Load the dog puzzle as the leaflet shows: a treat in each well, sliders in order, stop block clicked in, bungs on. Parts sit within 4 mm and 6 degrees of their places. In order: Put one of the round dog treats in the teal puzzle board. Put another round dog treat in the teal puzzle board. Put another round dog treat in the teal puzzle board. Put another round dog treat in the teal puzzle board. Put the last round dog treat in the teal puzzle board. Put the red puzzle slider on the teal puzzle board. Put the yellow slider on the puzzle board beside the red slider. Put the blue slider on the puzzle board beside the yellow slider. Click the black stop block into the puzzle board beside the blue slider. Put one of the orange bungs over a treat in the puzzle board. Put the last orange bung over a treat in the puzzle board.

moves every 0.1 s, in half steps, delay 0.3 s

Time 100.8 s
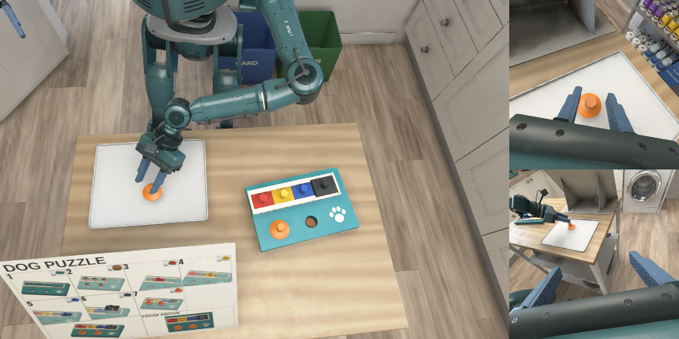C566 R357659397546552428416499445110e348683486 L444702324458570442419500559040e540650372

L500544500
L500530500498500501460
L500516500
L502506499500500500500
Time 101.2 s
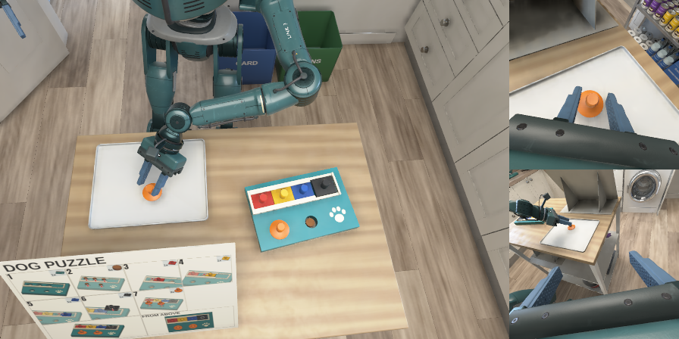C566 R357659396546552428416499445110e348683486 L444707324458570442419500559040e539653373

hold
hold
hold
L500496500
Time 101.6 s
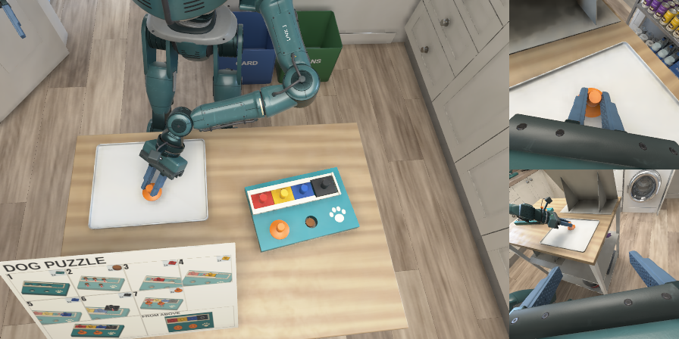C566 R357659397546552428416499445110e348683486 L444710324457569442419500559021e539656374

L502470499e503476495
L506440498e509456492
L527420496500496500500
L552422491500490500500
L578444485500484500500
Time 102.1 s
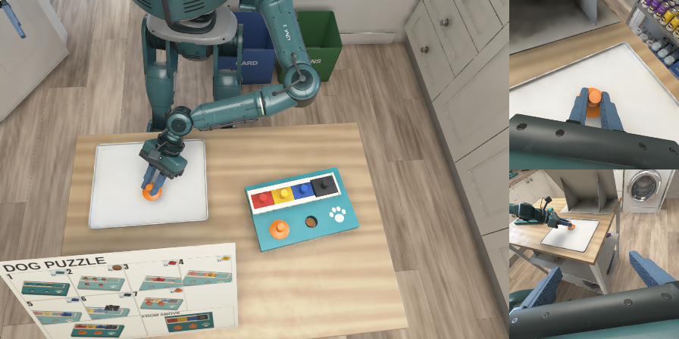C566 R357659396546552428416499445110e348683486 L444710324457570442419500559020e539654373

L599470482500480500500
L609490478500480500500e569488537
L609500478500480500500e567490541
L610500480500478500500e560490542
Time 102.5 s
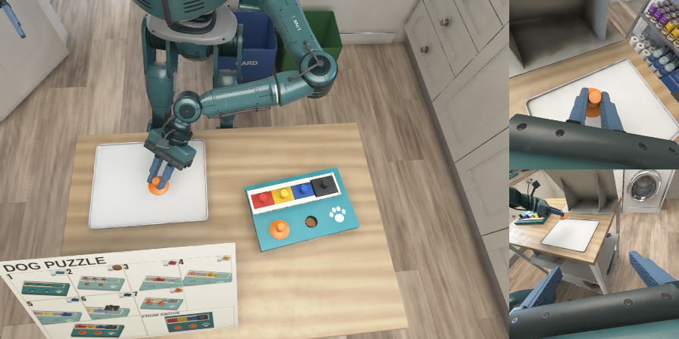C566 R357659397546552428416499445110e348683486 L452694323460569440417500555020e548645375

L610500480500478500500
L610500480500478500500
L610502480500478500500
L612502479500478500500e545488546
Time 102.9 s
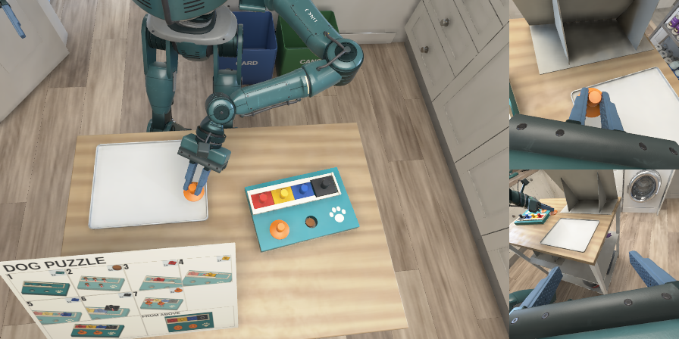C566 R357659396546552428416499445110e348683486 L478692318471569434408500540020e562643383

L609500481500480500500
L610498480502480499500
L610500480502478499500
L610500480500478500500
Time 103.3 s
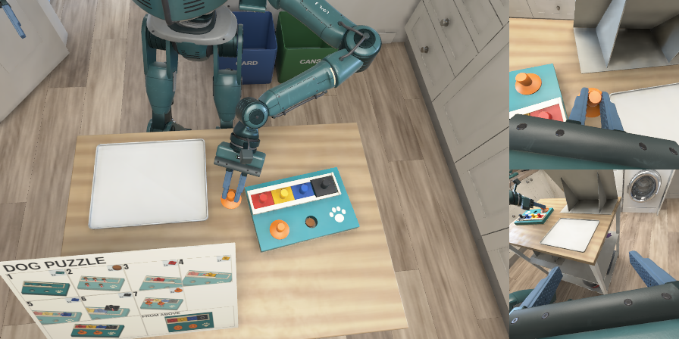C566 R357659397546552428416499445110e348683486 L502692313482569430403500525020e573642393

L611502482500478500500
L610502483499480498500e518490529
L601508482499480498500
L588524485500482500500
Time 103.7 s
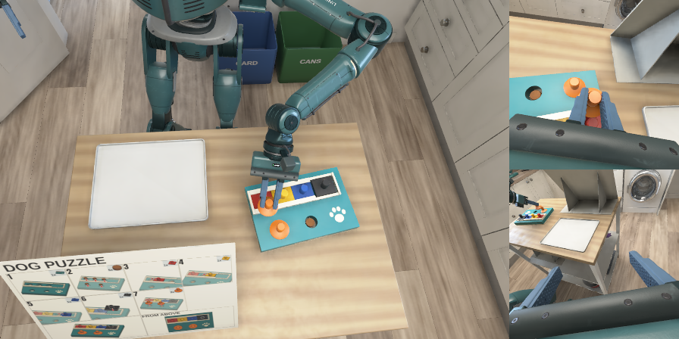C566 R357659396546552428416499445110e348683486 L525692309493570429400500509020e580641402

L571540489500486500500
L546544493500492500500
L520538496500496500500
L504522499
